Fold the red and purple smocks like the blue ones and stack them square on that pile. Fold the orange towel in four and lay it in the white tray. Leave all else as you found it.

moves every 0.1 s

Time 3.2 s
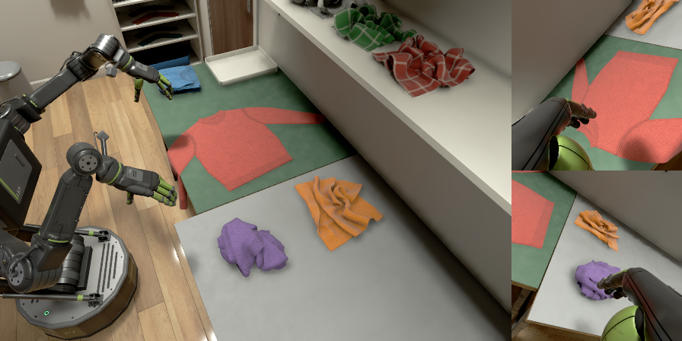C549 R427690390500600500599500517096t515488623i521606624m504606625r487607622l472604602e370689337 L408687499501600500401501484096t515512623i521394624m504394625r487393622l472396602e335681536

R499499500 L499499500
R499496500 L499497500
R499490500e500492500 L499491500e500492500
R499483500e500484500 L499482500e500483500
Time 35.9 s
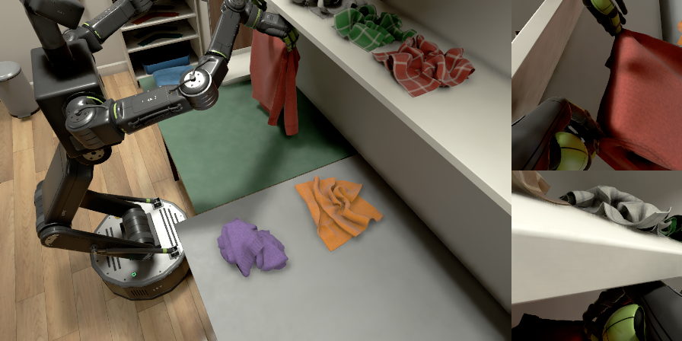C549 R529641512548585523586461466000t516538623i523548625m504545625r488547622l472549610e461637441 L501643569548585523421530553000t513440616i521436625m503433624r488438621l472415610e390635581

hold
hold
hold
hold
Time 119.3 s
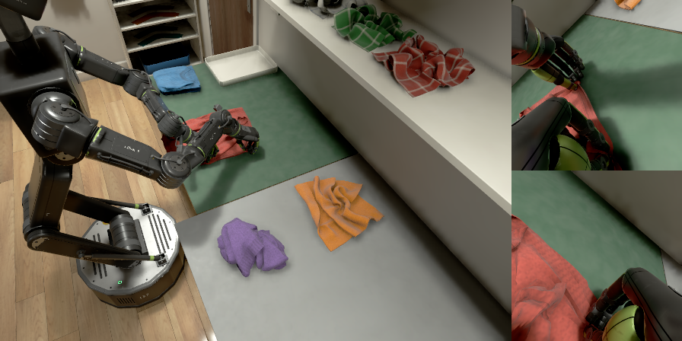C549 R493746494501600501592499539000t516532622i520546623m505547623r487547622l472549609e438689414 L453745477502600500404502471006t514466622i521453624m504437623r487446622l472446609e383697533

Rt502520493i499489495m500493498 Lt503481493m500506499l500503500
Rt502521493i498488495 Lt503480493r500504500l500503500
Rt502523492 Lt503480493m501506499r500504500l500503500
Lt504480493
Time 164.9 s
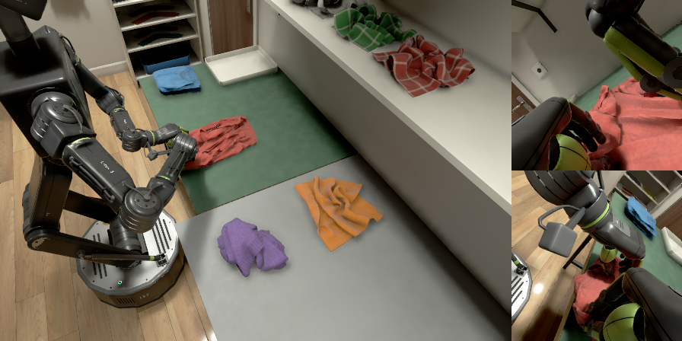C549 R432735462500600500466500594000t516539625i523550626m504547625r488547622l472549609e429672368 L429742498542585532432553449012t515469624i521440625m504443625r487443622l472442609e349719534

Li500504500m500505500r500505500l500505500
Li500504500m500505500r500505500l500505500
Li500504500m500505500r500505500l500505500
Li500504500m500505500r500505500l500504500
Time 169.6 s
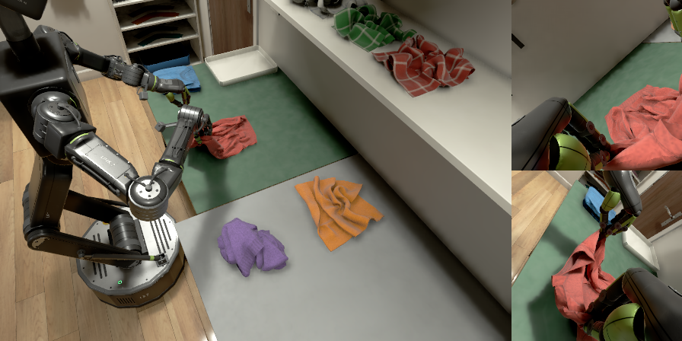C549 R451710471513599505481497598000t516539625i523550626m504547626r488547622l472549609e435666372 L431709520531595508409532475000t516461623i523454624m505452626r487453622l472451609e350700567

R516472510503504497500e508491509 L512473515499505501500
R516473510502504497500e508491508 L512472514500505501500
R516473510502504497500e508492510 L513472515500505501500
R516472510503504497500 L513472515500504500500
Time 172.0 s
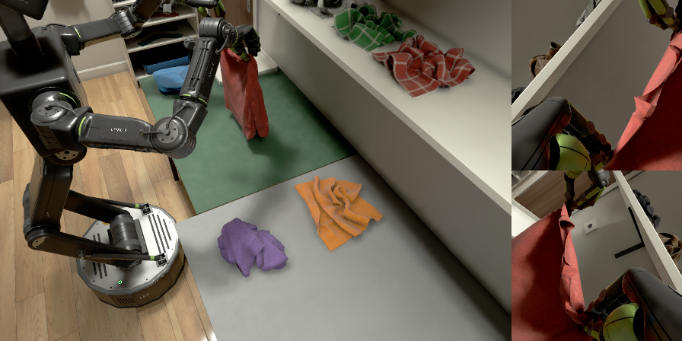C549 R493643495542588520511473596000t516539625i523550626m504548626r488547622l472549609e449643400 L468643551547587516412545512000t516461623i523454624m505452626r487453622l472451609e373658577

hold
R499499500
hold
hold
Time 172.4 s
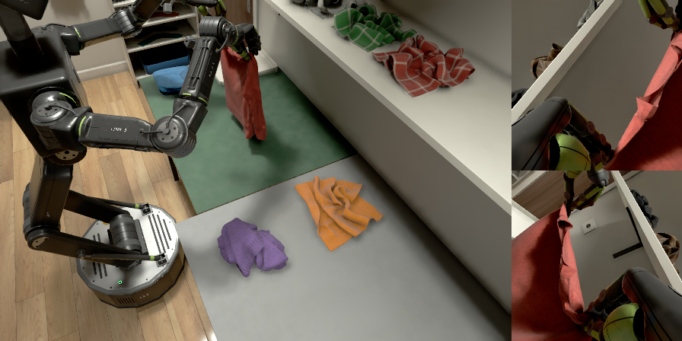C549 R494642495542588520511473596000t516539625i523550626m504548626r488547622l472549609e449642401 L469642551547587517412545513000t516461623i523454624m505452626r487453622l472451609e373658577

hold
L498499499
hold
hold
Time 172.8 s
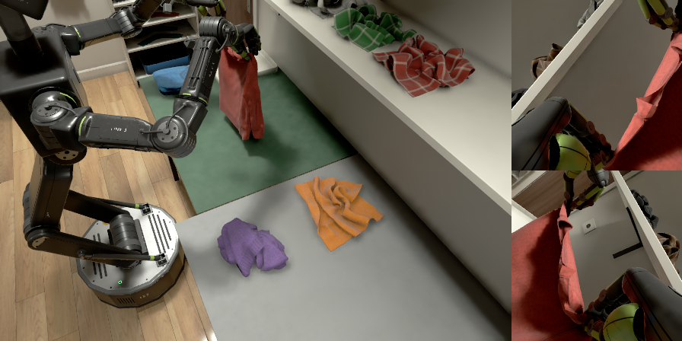C549 R494642495543588520511473596000t516539625i523550626m504548626r488547622l472549609e449643401 L468642551547587517412546513000t516461623i523454624m505452626r487453622l472451609e373658577

hold
hold
hold
hold
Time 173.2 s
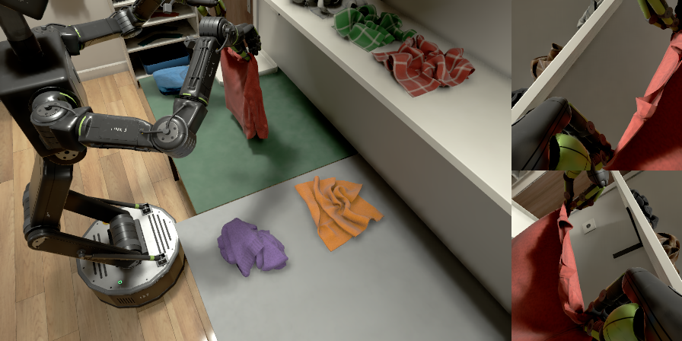C549 R494642495543588520511473596000t516539625i523550626m504548626r488547622l472549609e449643400 L468642551547587517412545513000t516461623i523454624m505452626r487453622l472451609e373658577

hold
hold
hold
hold
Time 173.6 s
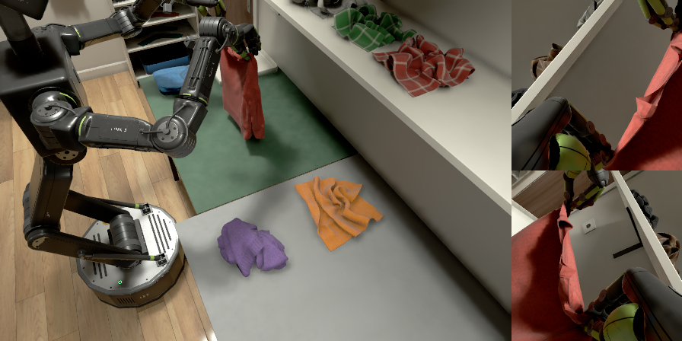C549 R494642495543588520511473596000t516539625i523550626m504548626r488547622l472549609e449643400 L468642551547587517412545513000t517461623i523454624m505452626r487453622l472451609e373658577

hold
hold
hold
hold
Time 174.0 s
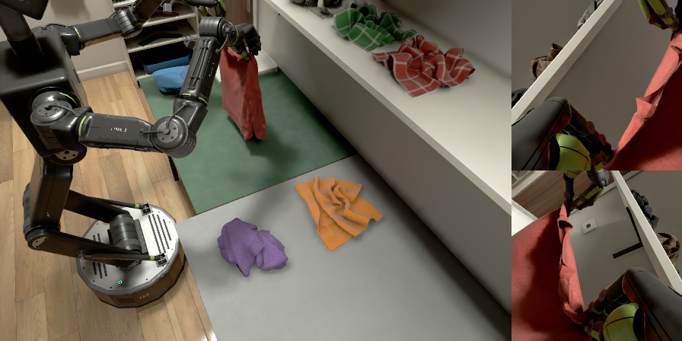C549 R494642495543588520511473596000t516539625i523550626m504548626r488547622l472549609e449643400 L468642551547587517412546513000t517461623i523454624m505452626r487453622l472451609e373658577

hold
hold
hold
hold
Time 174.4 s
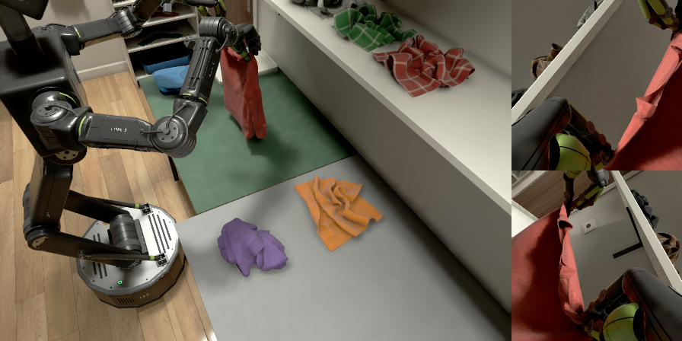C549 R494642495543588520511473596000t516539625i523550626m504548626r488547622l472549609e449643400 L468642551547587517412546513000t517461623i523454624m505452626r487453622l472451609e373658577

hold
hold
hold
hold
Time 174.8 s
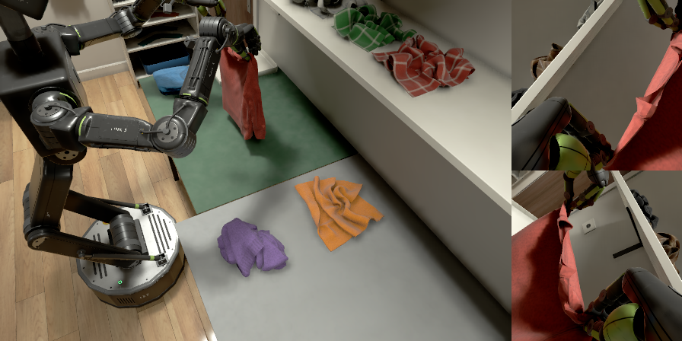C549 R494642495543588520511473596000t516539625i523550626m504548626r488547622l472549609e449643400 L468642551547587517412546513000t517461623i523454624m505452626r487453622l472451609e373658577

hold
hold
hold
hold
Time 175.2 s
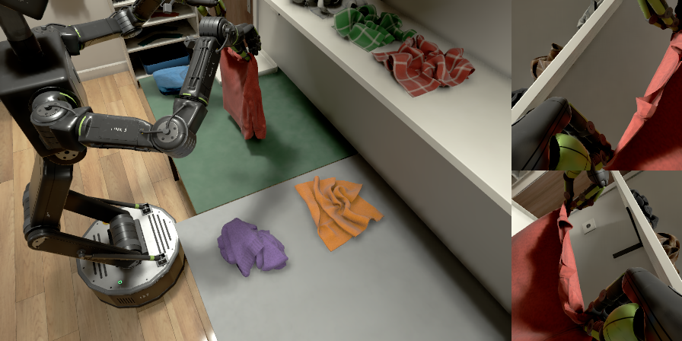C549 R494642495543588520511473596000t516539625i523550626m504548626r488547622l472549609e449643400 L468642551547587517412546513000t517461623i523454624m505452626r487453622l472451609e373658577

hold
hold
hold
hold
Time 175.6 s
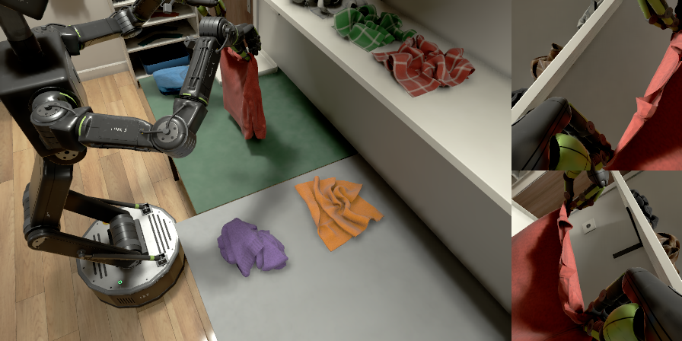C549 R494642495543588520511473596000t516539625i523550626m504548626r488547622l472549609e449643400 L468642551547587517412546513000t517461623i523454624m505452626r487453622l472451609e373658577

hold
hold
hold
hold
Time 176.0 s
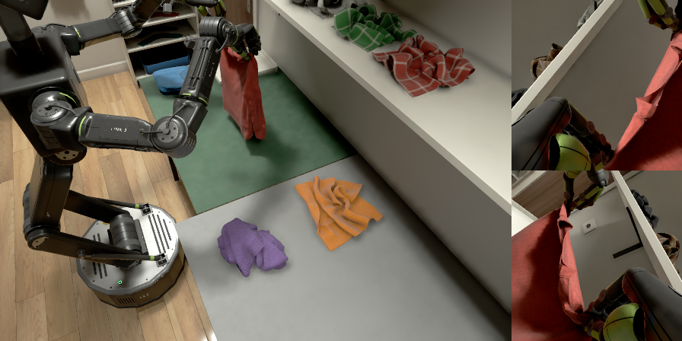C549 R494642495543588520511473596000t516539625i523550626m504548626r488547622l472549609e449643400 L468642551547587517412546513000t517461623i523454624m505452626r487453622l472451609e373658577

hold
hold
hold
hold
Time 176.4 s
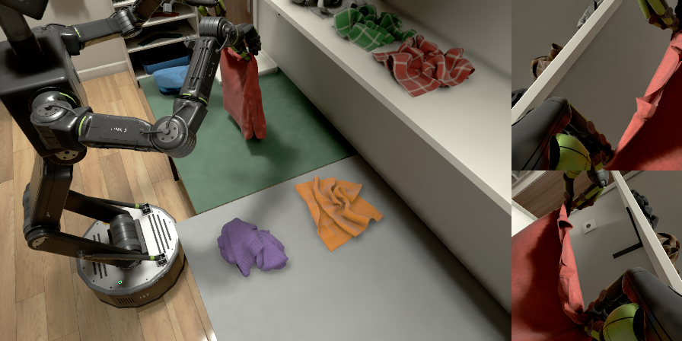C549 R494642495543588520511473596000t516539625i523550626m504548626r488547622l472549609e449643400 L468642551547587517412545513000t517461623i523454624m505452626r487453622l472451609e373658577

hold
hold
R506499503501500498500 L505499503501500499500
R514500506501500497500 L513500507502500498500
R522502509502500495500 L522501511502500497500
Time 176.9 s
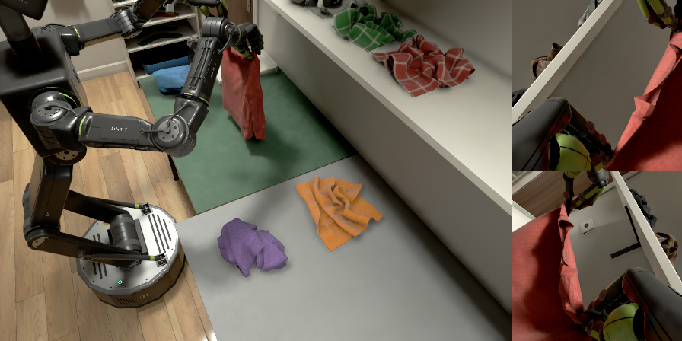C549 R497642496544587521511472595000t516539625i523550626m504548626r488547622l472549609e450643402 L471642552548586518412546513000t517461623i523454624m505452626r487453622l472451609e374658576

R528504511503500493500 L527503515503500496500
R529505511503500493500 L527505515503500495500
R526506511503500494500 L526507513503500494500
R525511511503500494500 L525511513503499494500
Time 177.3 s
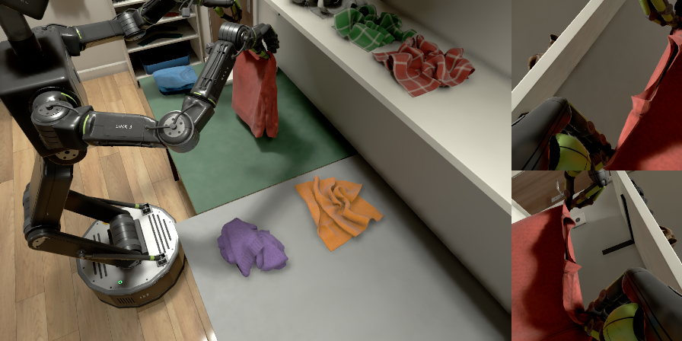C549 R510645502552582524508467594000t516539625i523550626m504548626r488547622l472549609e450646408 L484645559554582521416551515000t517461623i523454624m505452626r487453622l472451609e378659573

R524517512503501493500 L524517512503499494500
R519522509502501495500 L518523509502500495500
R511525505501500497500 L510526505501501496500
R499525500501499499500e499513496 L499525500500500499500
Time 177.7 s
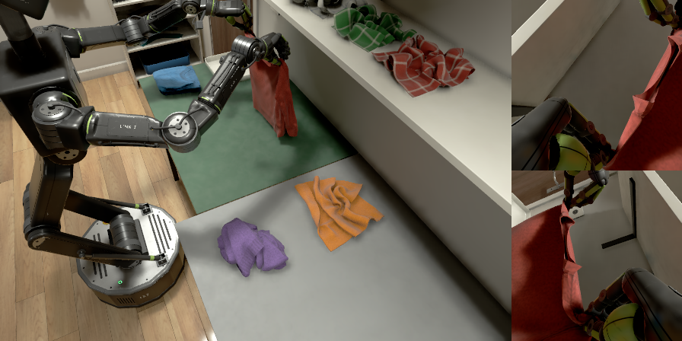C549 R519655506557578526506464593000t516539625i523550626m504548626r488547622l472549609e451651413 L493655563559577524419556517000t517461623i523454624m505452625r487453622l472451609e379665570

R489524495500499500500 L489524496500500501500
R482524491498499502500 L482524492500501502500
R477525490497498503500 L478525490499501504500
R475526489497498503500 L476526489499501505500
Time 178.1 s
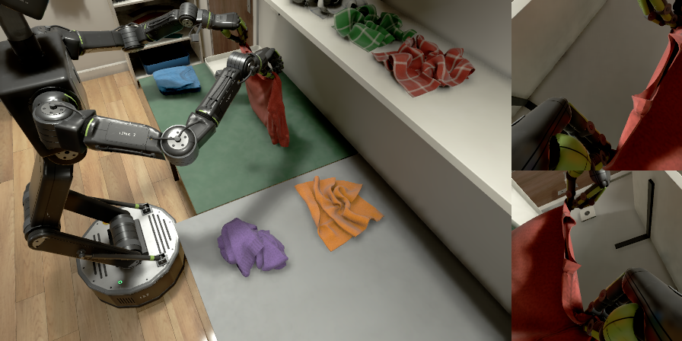C549 R513666503555579526505466594000t516539625i523550626m504548626r488547622l472549609e449657405 L487666560556579523417554517000t517461623i523454624m505452625r487453622l472451609e373673572

R475526489497499504500 L475526488499501505500
R475525489497499504500 L475525488499501504500e483512507
R476524489497498503500 L476524489499501504500
R477523489497498502500 L477524490500501504500
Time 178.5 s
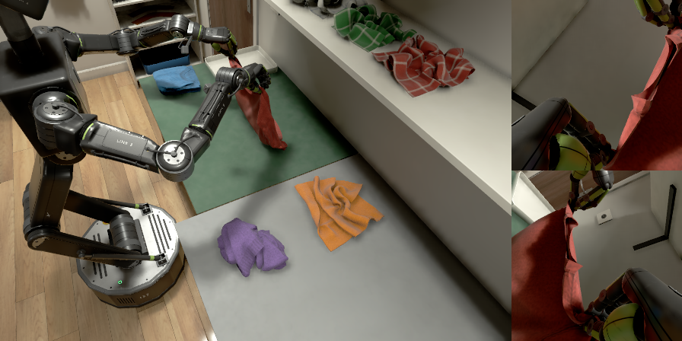C549 R502678498550583524504470595000t516539625i523550626m504548626r488547622l472549609e447662397 L476678555552583521414549517000t517461623i523454624m505452625r487453622l472451609e365679575

R478523490498499502500 L478524490500501503500
R478524490498499502500 L478524490500502503500
R477523490498498502500 L477523489499502503500
R477522490498498502500 L477523490499501503500
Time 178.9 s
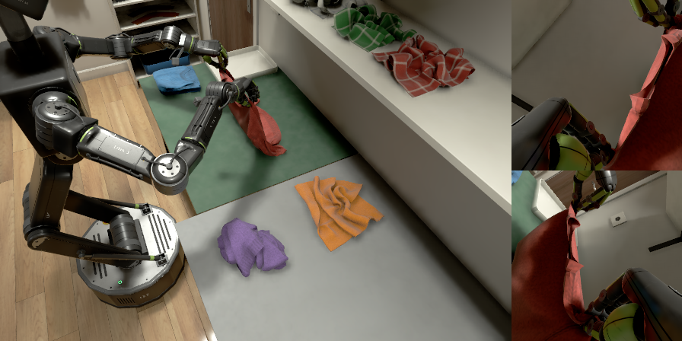C549 R493689493548585522503473596000t516539625i523550626m504547626r488547622l472549609e444667390 L467689550548585520413545519000t517461623i523454624m505453625r487453622l472451609e357685577

R477523489498498502500e493505486 L477523489500501503500
R476523489498498502500 L477523489500502502500
R476523489498499502500 L476523489500502502500
R476522489498499502500 L476522489500502503500
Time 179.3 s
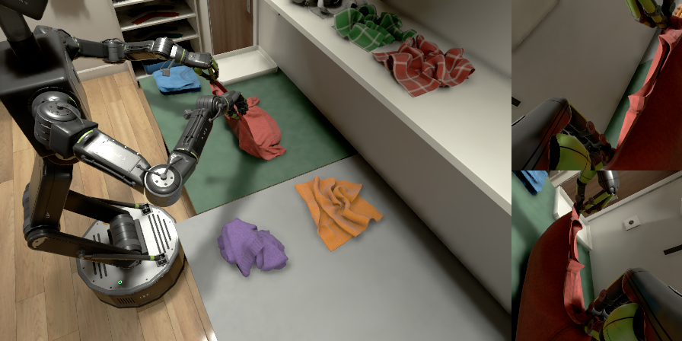C549 R482700489545587521501476597000t516539625i523550626m504547626r488547622l472549609e440670383 L457700546546587519412542521000t517461623i523454624m505453625r487453622l472451609e349690577

R476522489498498502500 L476522489500502503500
R476521489498498502500 L475522489500502503500
R475521489498498502500 L475521488500502503500
R475520488498498501500 L475520489500502502500
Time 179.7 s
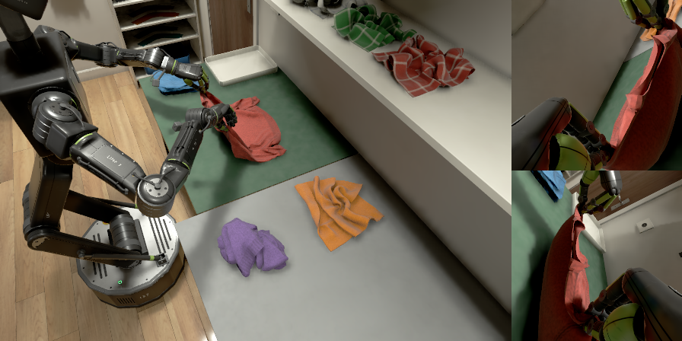C549 R472710484542589519499479598000t516539625i523550626m504547626r488547622l472549609e436672377 L446710541543589518411538524000t517460623i523454624m505453625r487453622l472451609e340694577

R475519488498498501500 L475519489500502502500
R474518489499498502500 L474518488500503503500
R474517489498498502500 L474517488500503503500
R474517488498498501500 L474517488500502502500
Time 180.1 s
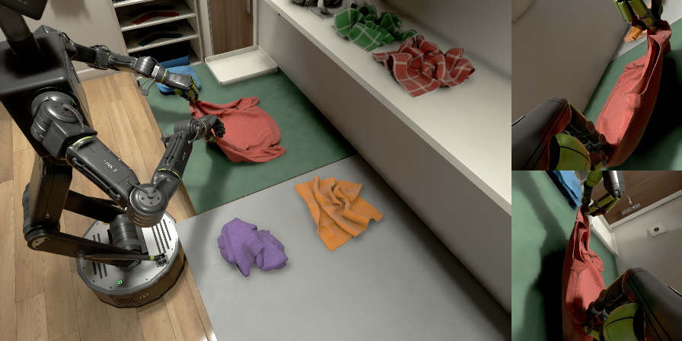C549 R461718479539590518497481598000t516539625i523550626m504547626r488547622l472549609e431675372 L435718535540590516410535527000t517460623i523454624m505453625r487453622l472451609e331696577

R473516488498497501500 L473516488500502502500
R472514487498497502500 L472514486500503503500
R471512487497497502500 L471512486501503503500
R470510486497496501500 L470511486501503503500e482498501
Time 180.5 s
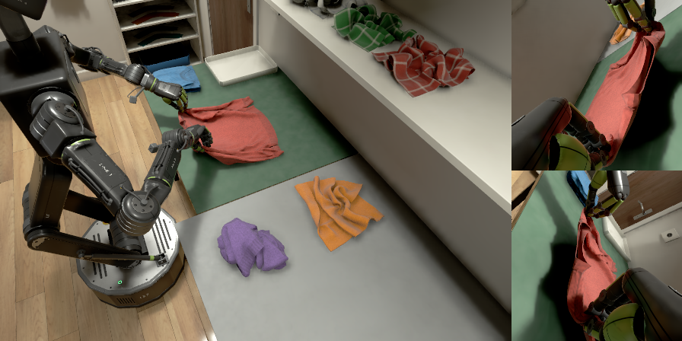C549 R449725473536592517493485599000t516540625i523550626m504547625r488547622l472549609e426675367 L423725530538591515410532531000t517460623i523454624m505453625r487453622l472451609e323697576

R469510486497496501500 L469510486501503503500e482496502
R469511486498496501500 L469510486500503503500
R471512486498496501500 L471512487500503502500
R473514487 L473515487500502501500
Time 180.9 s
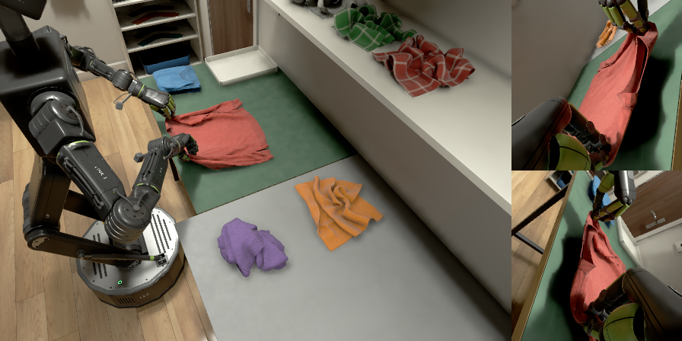C549 R435730467534593516486488598000t516540625i523550626m504547625r488547622l472549609e422674361 L410730524535593514411528535000t517460623i523454624m505453625r487453622l472451609e314696576

R476516489499499501500 L475517488500501501500
R479518491 L479518490
R484519493 L484518493
R489516495 L489515495
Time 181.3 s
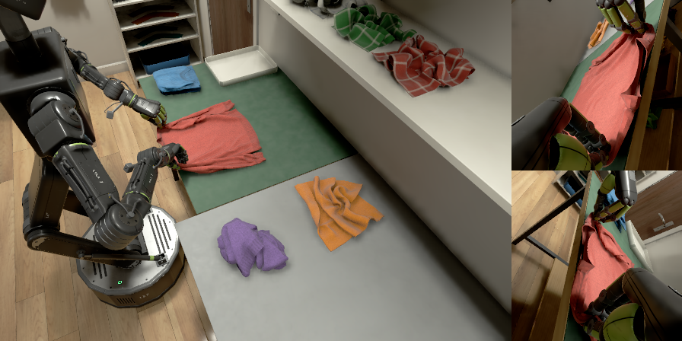C549 R427739463533593516486489598000t516540625i523550626m504547625r488547622l472549609e417677359 L401739519534593514411528536000t517460623i523454624m505453625r487453622l472451609e306697572

R492511497 L492511496
R496505498 L496506498
hold
hold
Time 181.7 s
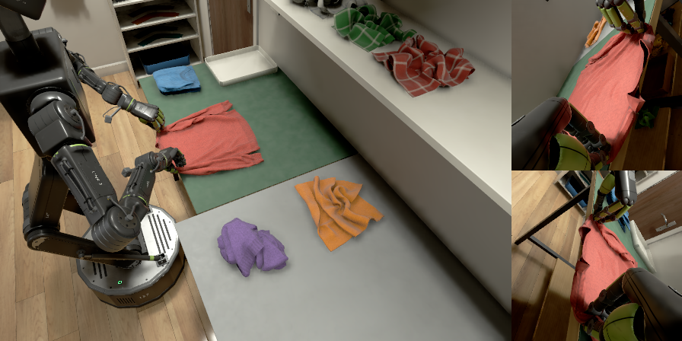C549 R425742462533593516486489598000t516540625i523550626m504547625r488547622l472549609e415678358 L399742518534593514411527536000t517460623i523454624m505453625r487453622l472451609e304698571

hold
R499499500 L499499500
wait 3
Rt502527488i496484493r500501500
Rt501515494i498496498m500503499r499510502l497509502
Rt499489500i499518502m499519501r498525503l497525503
Rt499471499i498530500m500535500r499533501l500532501
